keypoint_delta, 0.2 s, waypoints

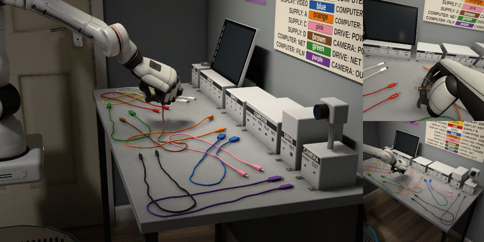R -68 465 1628, 0 91 42, 100 3 -6, 0, tips 24 52 154, 27 79 157, 9 64 89, -15 61 79, -31 60 72. Base. Camera 1327, 0 31 95, 100 1 0

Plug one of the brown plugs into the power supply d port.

R509491494518501501517501495t503521489i503479487m500500500r500500500l501500501 B500500500
